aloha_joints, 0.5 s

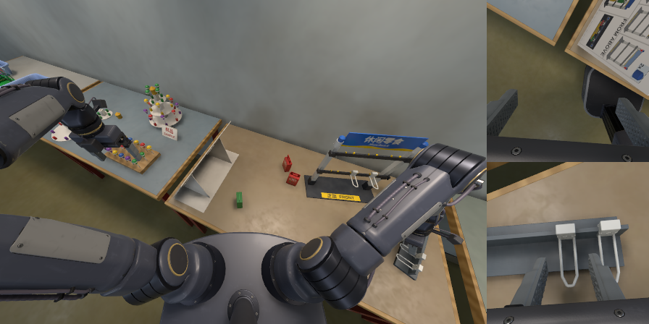R joints 44 48 -37 89 -32 22 102, 151 -704 81, -37 -38 -85, -72 69 0, 45. L joints 18 3 -2 93 -19 78 -17, 371 411 402, 0 0 -100, 0 -100 0, 110. Torso joints 567. Base. Head 0 54. Camera 45 -1 830, 58 0 -81, 0 -100 0
[0.315, 0.056, -0.036, 1.621, -0.333, 1.353, -0.296, 1.00, 0.770, 0.844, -0.648, 1.551, -0.556, 0.390, 1.773, 0.41, 0.567, 0.000, 0.000, 0.000, 0.002, 0.950]

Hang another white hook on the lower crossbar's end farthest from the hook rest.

[0.315, 0.056, -0.036, 1.621, -0.333, 1.353, -0.296, 1.00, 0.869, 0.951, -0.617, 1.454, -0.533, 0.345, 1.750, 0.31, 0.567, 0.000, 0.000, 0.000, 0.003, 0.950]
